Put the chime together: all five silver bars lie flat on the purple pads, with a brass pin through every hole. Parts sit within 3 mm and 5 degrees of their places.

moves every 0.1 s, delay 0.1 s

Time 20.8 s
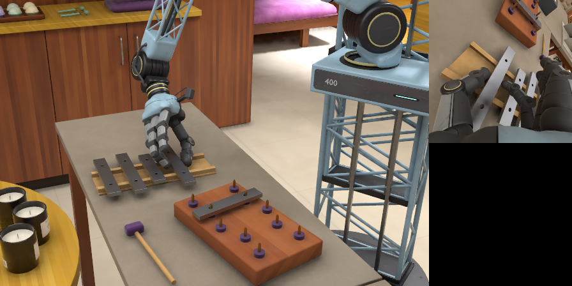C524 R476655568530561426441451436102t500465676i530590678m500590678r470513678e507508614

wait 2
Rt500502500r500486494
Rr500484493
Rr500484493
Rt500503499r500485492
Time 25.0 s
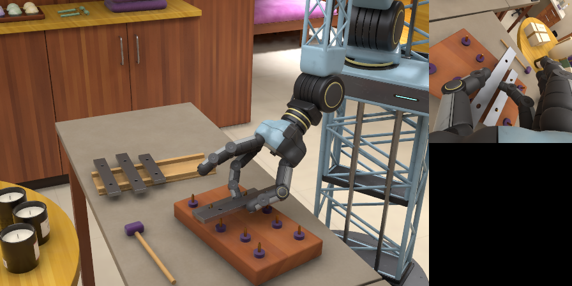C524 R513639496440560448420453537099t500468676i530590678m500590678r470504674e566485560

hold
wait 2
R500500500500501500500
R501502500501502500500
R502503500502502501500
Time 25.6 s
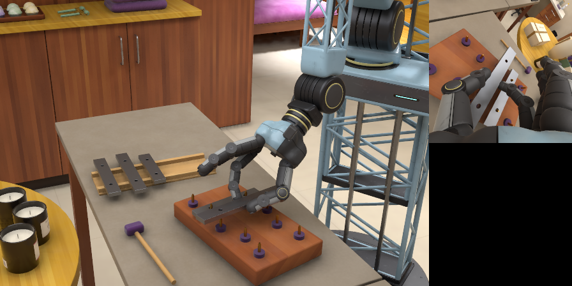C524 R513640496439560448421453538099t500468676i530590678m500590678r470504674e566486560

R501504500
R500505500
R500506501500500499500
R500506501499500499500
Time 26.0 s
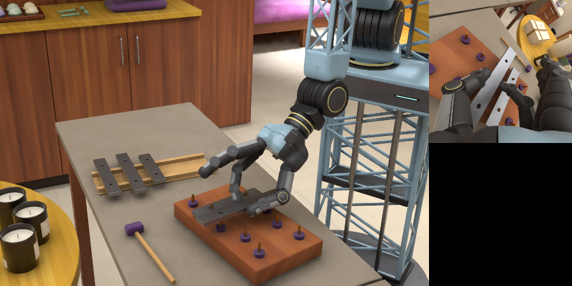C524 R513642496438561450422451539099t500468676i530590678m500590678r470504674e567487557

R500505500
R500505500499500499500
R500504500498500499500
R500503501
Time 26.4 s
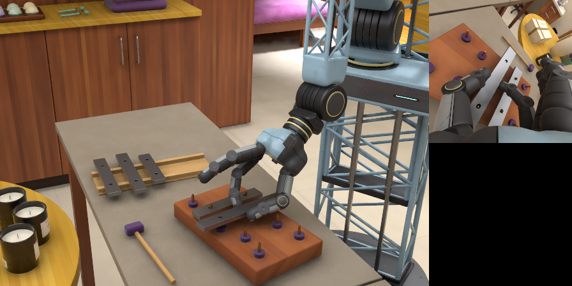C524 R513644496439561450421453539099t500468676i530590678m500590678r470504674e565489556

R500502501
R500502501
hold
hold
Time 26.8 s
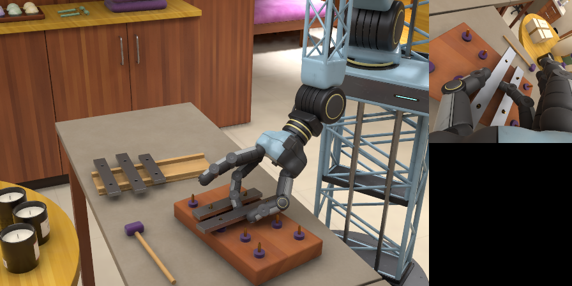C524 R513646496439560449421453540099t500468676i530590678m500590678r470504674e563490555

hold
Rt500497500r500507503
Rt500495501r500513506
Rt500493501r500516506
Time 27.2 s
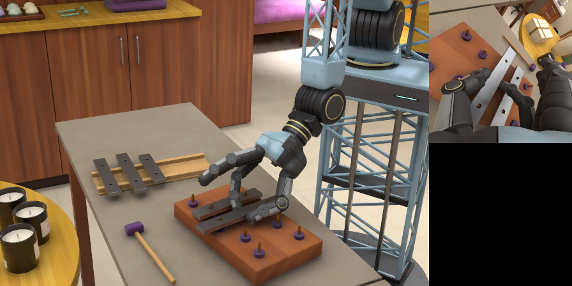C524 R513646496439560449421453540101t500466676i530590678m500590678r470507676e563490555

Rt500494501r500511504
R500501500t500499500r500501500
Rt500503499r500494497
Rt500505499r500489495
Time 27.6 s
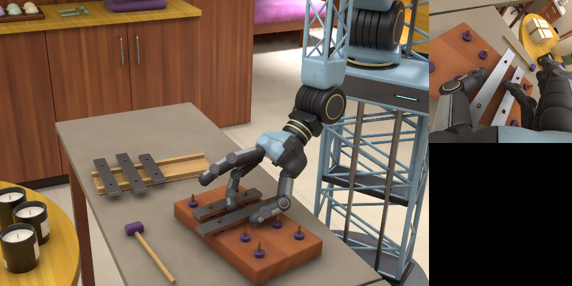C524 R513646496439560449421453540105t500462676i530590678m500590678r470516680e563490555

Rt500505499r500486494
Rt500502500r500496499
Rr500503502
Rt500502500r500509504
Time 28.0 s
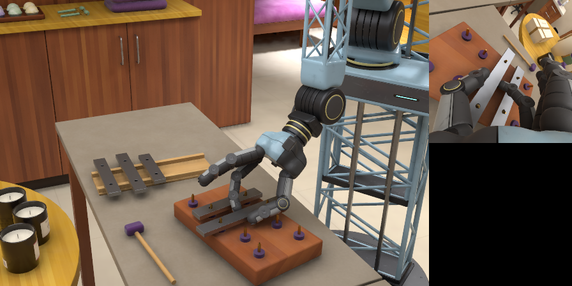C524 R513646496439560449421453540102t500465676i530590678m500590678r470506676e563490555

Rt500503499r500513505
R500498500t500504499r500505502
R500491500r500499499
R499482501t500499500r500495497
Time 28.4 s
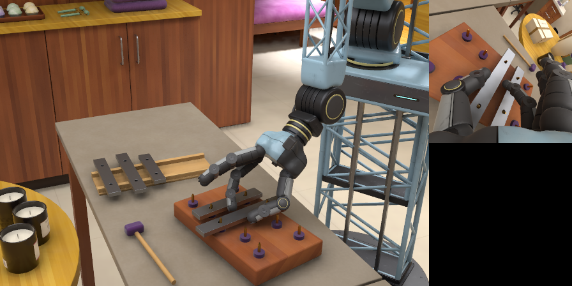C524 R513645496439560449421453540100t500467675i530590678m500590678r470515680e563490555

R493475509500496500500t500498501r500496498
R486473517501492500500t500497501r500499500
R481479524501489500500
R480487526501488500500t500499500
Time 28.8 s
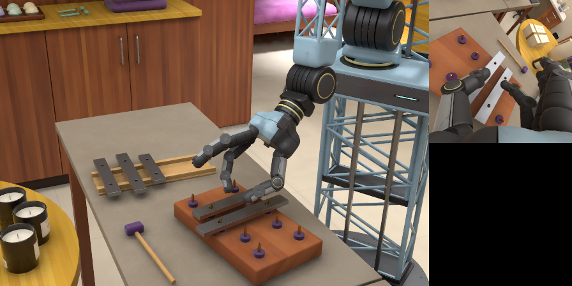C524 R509635501443561445418453533101t500466676i530590678m500590678r470512678e564482566

R479493527501488500500r500501500
R479496527501487500500
R480497526500486500500
R480498525500486500500
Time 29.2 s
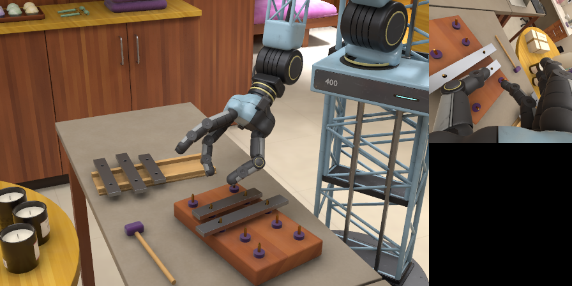C524 R501632512454561436414452517101t500465676i530590678m500590678r470512678e556478581

R480500525501486500500
R480500524501486500500e477503530
R481501524501486499500e477504529
R481502523501485499500e477506529
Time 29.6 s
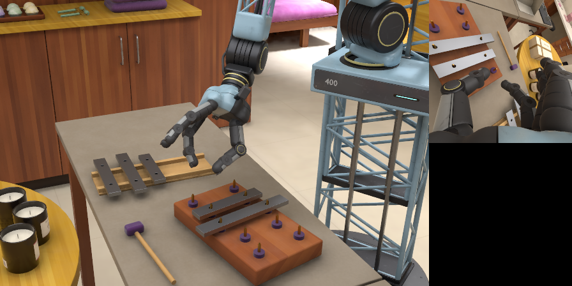C524 R493632522467562429412452498102t500465676i530590678m500590678r470513678e546478595

R480502523500485500500
R480503523500486500500
R481503524501486500500
R479504525501484500500e484510506
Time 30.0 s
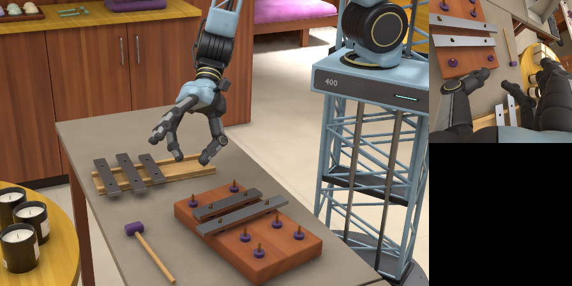C524 R485633532483563424415452479102t500465676i530590678m500590678r470513678e537481606

R477505527501482500500e481514500
R476507528501481500500
R474508532502482500500
R473511533502482500500
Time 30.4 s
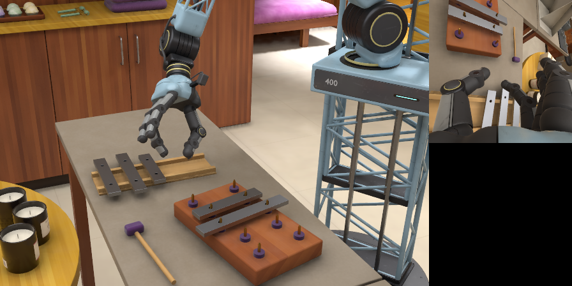C524 R476635544503564423423452457102t500465676i530590678m500590678r470513678e528487609

R472515534501481500500
R474518532501483499500
R478519527501487499500
R485517518501492500500
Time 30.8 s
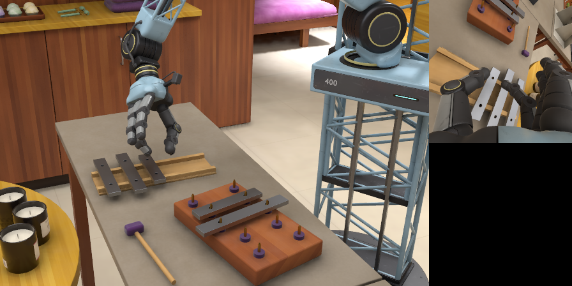C524 R465642559523565428437454438102t500465676i530590678m500590678r470513678e516498612

R492515509500495501500
R496510504500497501500
R499506501e496505503
hold
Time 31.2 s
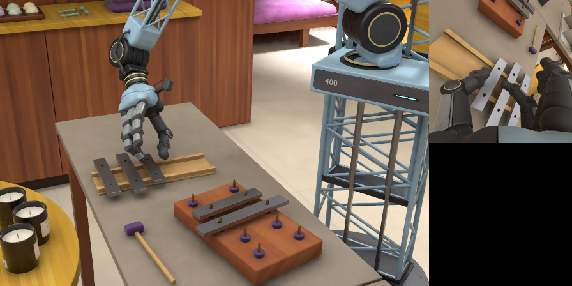C524 R461647563528566430442453433102t500465676i530590678m500590678r470513678e509506612

hold
hold
hold
hold
R499508498500500499500
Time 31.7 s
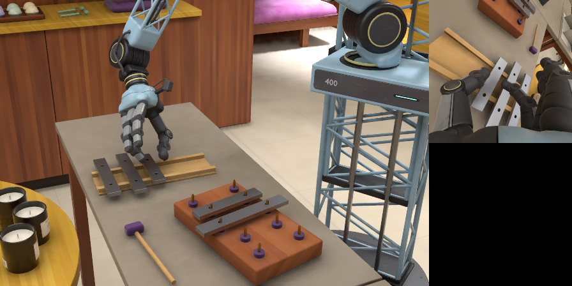C524 R462648563527566430442453434102t500465676i530590678m500590678r470513678e509506613

R499516497501499499500
R499518498
R500512500
R500507501
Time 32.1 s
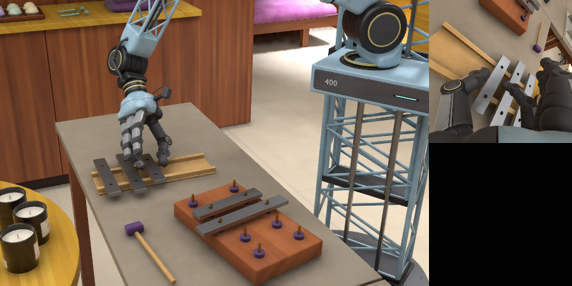C524 R461653562529566431442455433102t500465676i530590678m500590678r470513678e506510611

R500504500
hold
hold
hold
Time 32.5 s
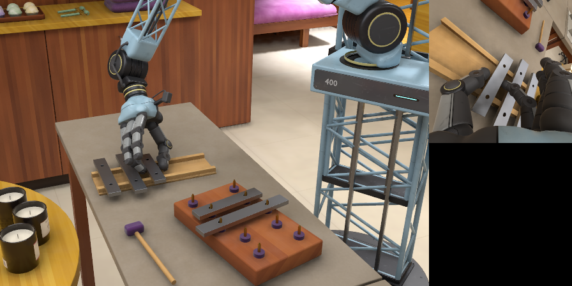C524 R461655562529566431442455433102t500465676i530590678m500590678r470513678e505512611

hold
Rt500502500r500485493
Rr500484493
Rr500484492
Rt500503500r500485492
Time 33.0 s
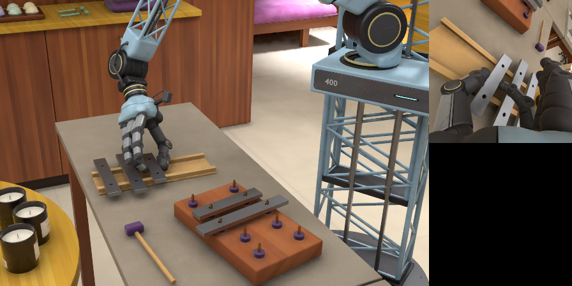C524 R461655562529566431442455433102t500465676i530590678m500590678r470504674e505511611

Rt500506499r500485491
Rt500509498r500485491
Rt500512497
Rt500515496
Rt500517495
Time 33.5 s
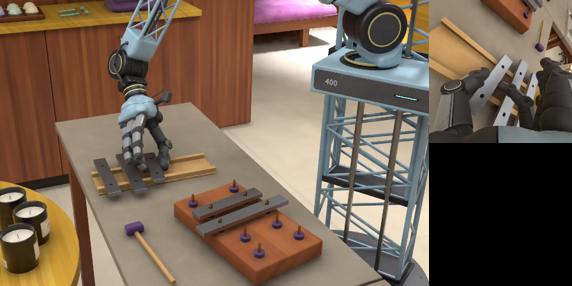C524 R461655562529566431442455433102t500465676i530590678m500590678r470502673e505511611

hold
hold
R500491500
R502481498500502500500
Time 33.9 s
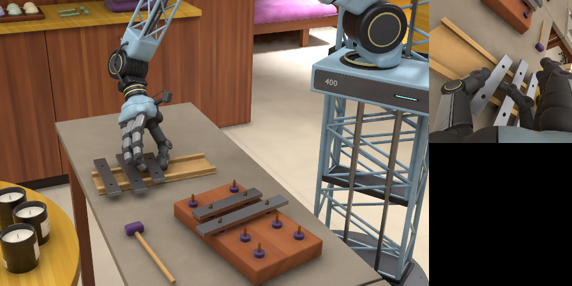C524 R461655562529566431442455433100t500467675i530590678m500590678r470503673e505511611

R509474490500505500500
R517472480500508500500e524470500
R524475470499512500500
R530479464499515500500
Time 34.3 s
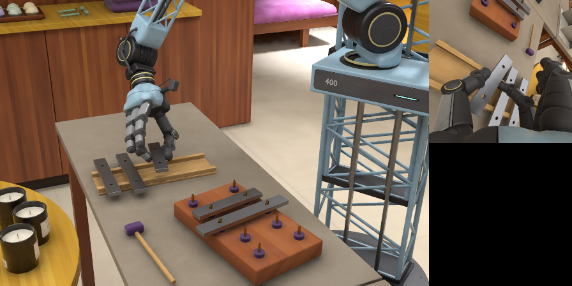C524 R466644556522566428436454438100t500467675i530590678m500590678r470503673e512502611

R532484461500517500500
R531488461500518500500
R530490464499518500500
R528492466499518500500e524482496
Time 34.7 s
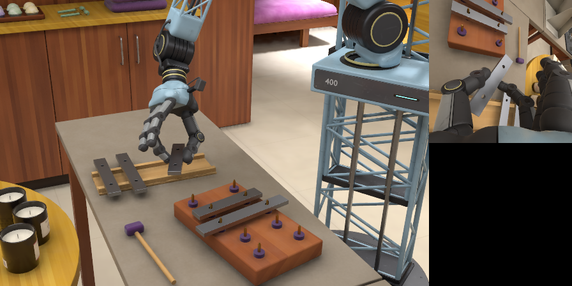C524 R478638539503566425422454457100t500467675i530590678m500590678r470503673e526489607

R526494469500517500500e520486495
R523496472500515499500
R521496474500514499500
R521497474500514500500
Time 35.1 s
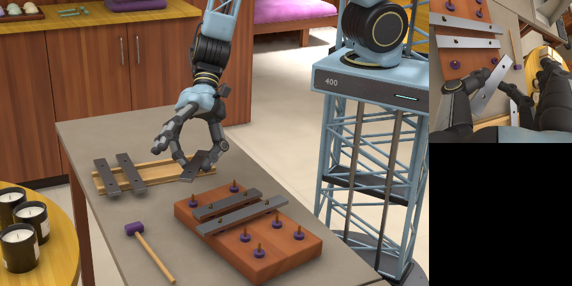C524 R489636526485566426414455478100t500467675i530590678m500590678r470503673e535483604

R521497474500513500500
R520498474500513500500
R519498475499513500500
R519498476499513500500
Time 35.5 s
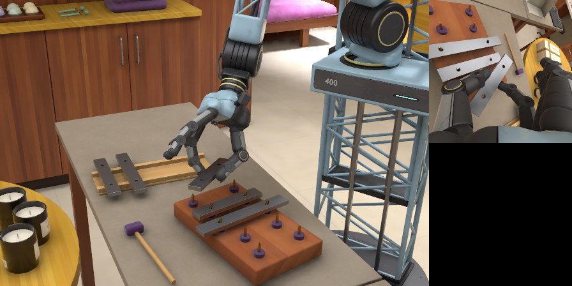C524 R497635515471566431411455495100t500467675i530590678m500590678r470504673e544480593

R518498476500512501500
R519499475500512500500
R519500474500512500500e524501474
R520500473500512500500e518502478
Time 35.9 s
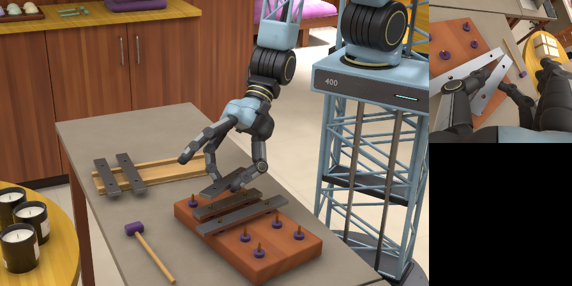C524 R505634505459566437411455511100t500467675i530590678m500590678r470504673e555479581

R521501473500511500500e515504479
R521502472500511500500e513506478
R521504472500511500500e514508476
R521506473500509500500e517509473
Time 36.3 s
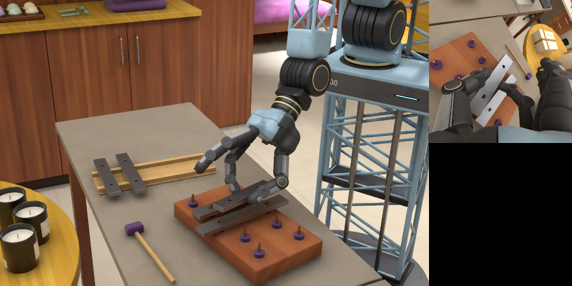C524 R514635493449566444414455526100t500467675i530590678m500590678r470504673e561480571

R518508477500507500500e516510474
R512509484500505500500e510510480
R506507492500503500500
R502504498
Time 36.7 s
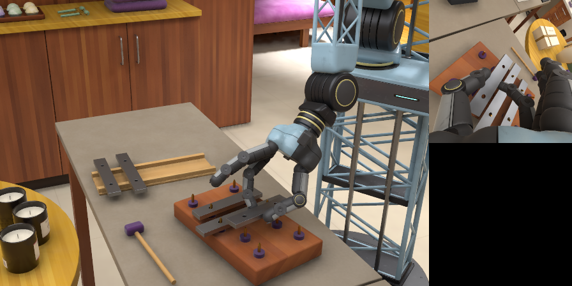C524 R520639485444566450417455534100t500467675i530590678m500590678r470504673e567484561

R500502500
hold
hold
hold
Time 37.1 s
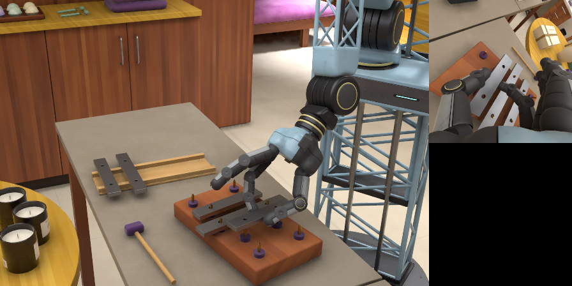C524 R520640485444566450417455534100t500467675i530590678m500590678r470504673e567485559

R500500500500501500500
R501501500501502500500
R503502500501502501500
R503503500
R501505500
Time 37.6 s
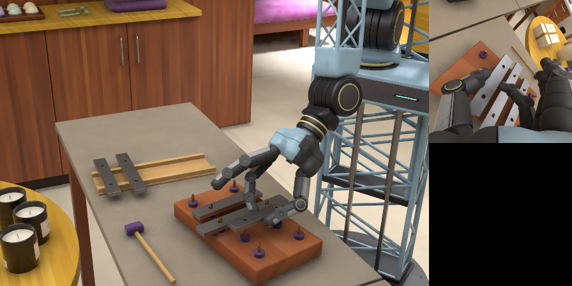C524 R521640485442566451418455536100t500467675i530590678m500590678r470504673e568486558

R499505500
R500506500
R500506500500500499500
R500505500499500499500
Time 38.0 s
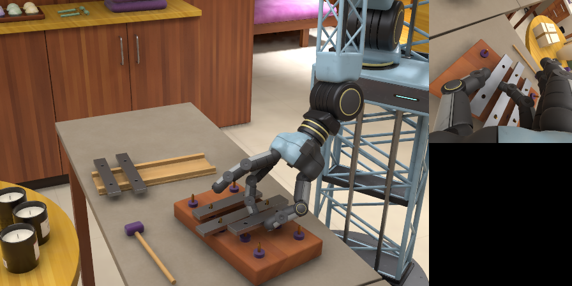C524 R521643485442566452419454536100t500467675i530590678m500590678r470504673e567487556

R500504501498500499500
R500504501
R499503500499500499500
R499503500
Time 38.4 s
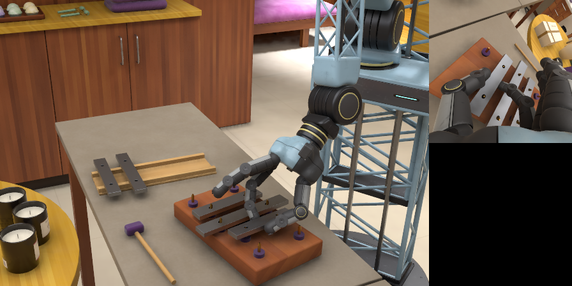C524 R521645485443565451418456537100t500467675i530590678m500590678r470504674e565489555

R500502501
hold
hold
Rt500497501r500497500
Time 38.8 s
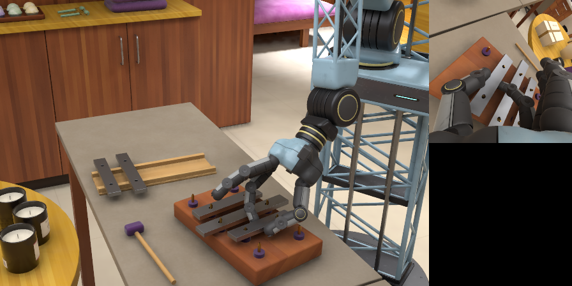C524 R521646485443566450418457537099t500467675i530590678m500590678r470504674e564490555

R500500500t500496501r500513506
Rt500495501r500516506
Rr500517506
Rt500499500r500506502
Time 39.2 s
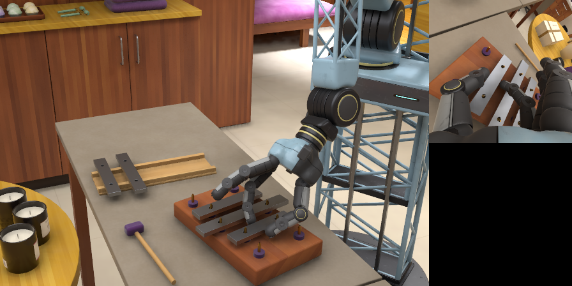C524 R521646485443566450418457537103t500464676i530590678m500590678r470513678e564490555

Rt500502500r500501501
Rr500496499
Rr500492497
Rr500490496
Rr500491496
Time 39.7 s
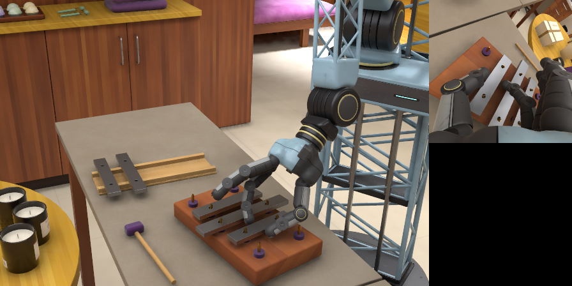C524 R521646485443566450418457537102t500464676i530590678m500590678r470511678e564490555

Rt500501499r500499500
Rt500503498r500505502
R500498500t500504498r500510504
R501490500t500504498r500507503
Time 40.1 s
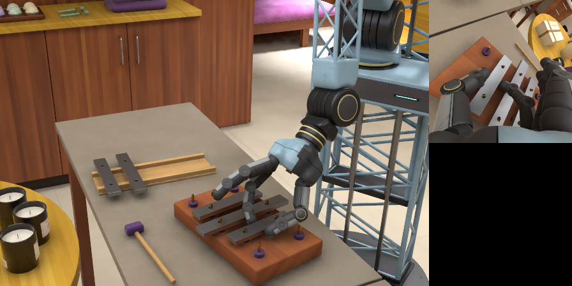C524 R521646485443566450418457537101t500466675i530590678m500590678r470510677e564490555

R500481501r500502501
R496480505500499501500t500500501r500498499
R495489505t500498502
R497498502500499500500t500497502
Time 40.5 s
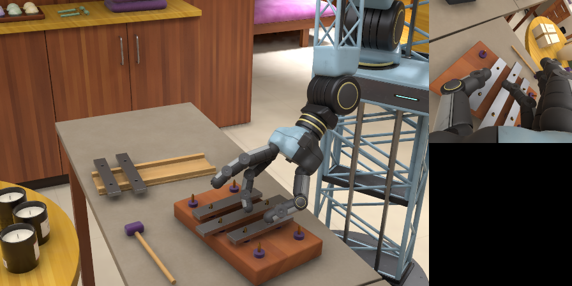C524 R520639486443565450418456536099t500468675i530590678m500590678r470514679e567485560

hold
hold
R496494505500498500500
R490488510500496500500
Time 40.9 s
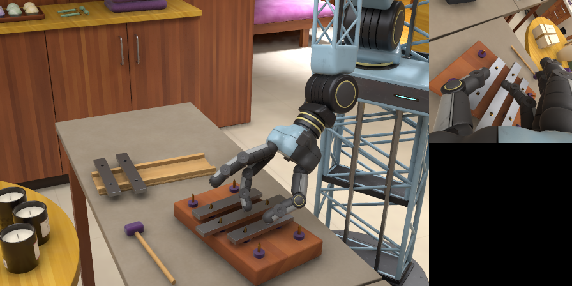C524 R520639486444565449417456535101t500466676i530590678m500590678r470513678e566485561

R481486519500493500500
R474488525500491500500e489489527
R472493527500490500500e489492523
R475495526500489500500e487495521
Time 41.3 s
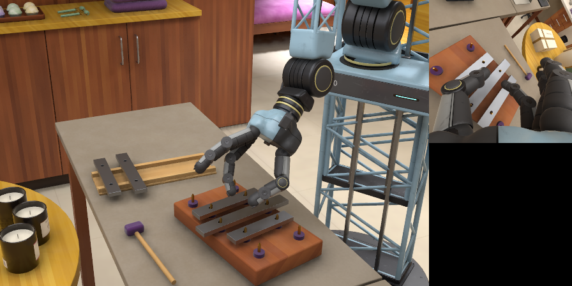C524 R511634494449565444414456526101t500466676i530590678m500590678r470513678e563480570

R475497526500489500500e484497520
R476498524499489501500e484499518
R478499522499488501500e482501518
R478500522500488500500e477501522
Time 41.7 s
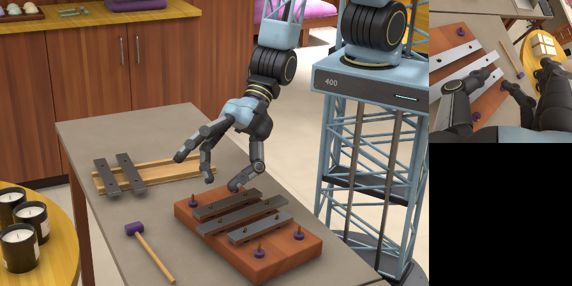C524 R501633505459565436411455512101t500466676i530590678m500590678r470513678e557479579

R477499522500488500500e473502527
R477500522500488500500
R478501522500488500500
R476501523500487501500
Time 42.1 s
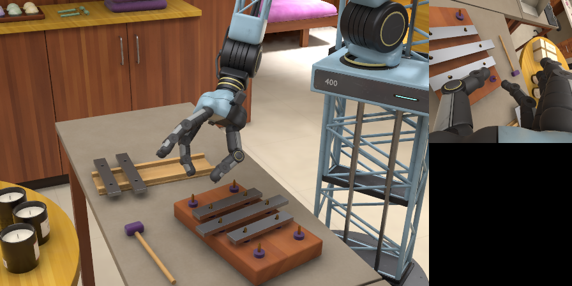C524 R491633514471565430411455496101t500466676i530590678m500590678r470513678e547480589

R476502523499486500500
R475502523499485500500
R474503524500485500500e477512517
R473503525500485501500e479513510
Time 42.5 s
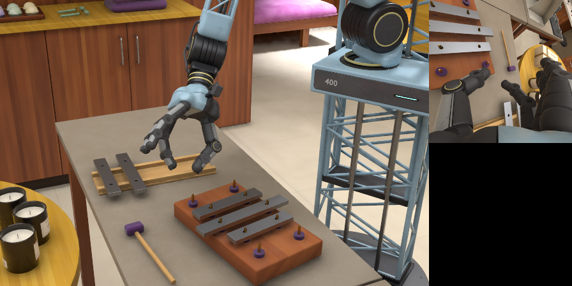C524 R481633524485564425414454478101t500466676i530590678m500590678r470513678e536483601

R472504527500484501500e476516509
R469506530500482500500
R466508533500482500500
R464510534500482500500
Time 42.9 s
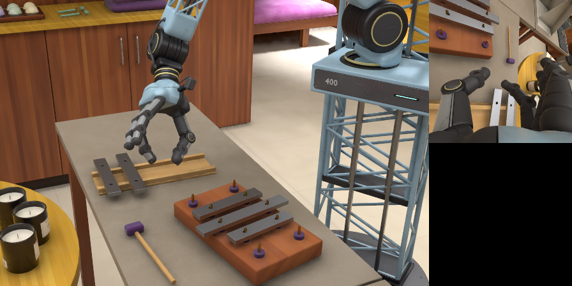C524 R469635537504564423422454458101t500466676i530590678m500590678r470513678e526490605

R464512534500483500500
R464514535500484501500
R469516530500487501500
R476517523500490500500
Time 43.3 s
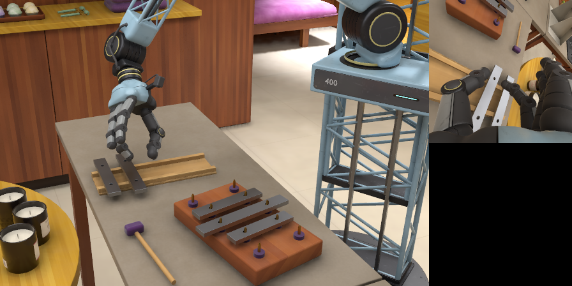C524 R454641552522564426436453440101t500466676i530590678m500590678r470513678e512503608

R485516513500494500500e482523506
R492513507500497500500
R497508503
R500504500500499501500
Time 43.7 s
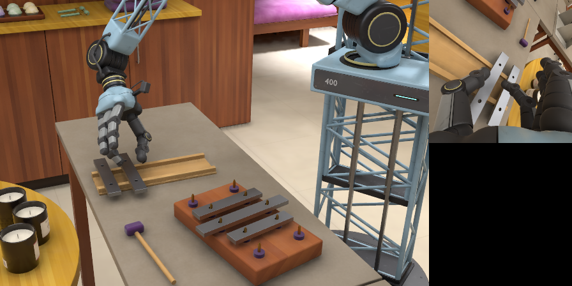C524 R448647558529564429441453434101t500466676i530590678m500590678r470513678e504513611

R500501499
hold
hold
hold
R501508499499501499500
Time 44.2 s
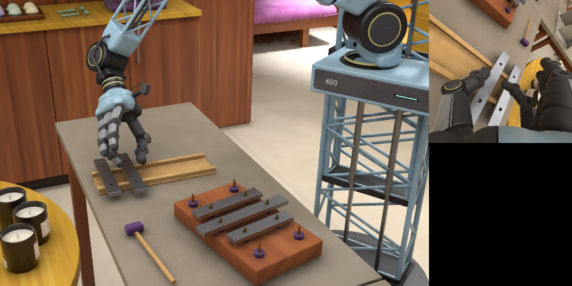C524 R448648557529564429442453434101t500466676i530590678m500590678r470513678e503514611

R501515498
R500517499
R500513500
R500507500
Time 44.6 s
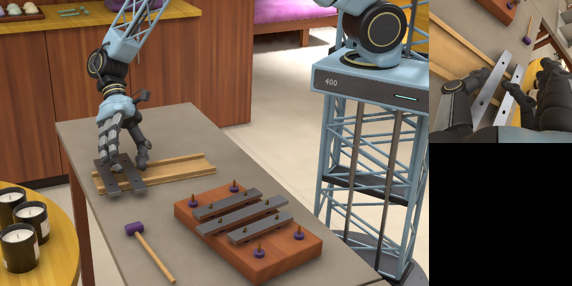C524 R448653557529563428441453435101t500466676i530590678m500590678r470513678e501518610

R500503500
hold
hold
R500500500
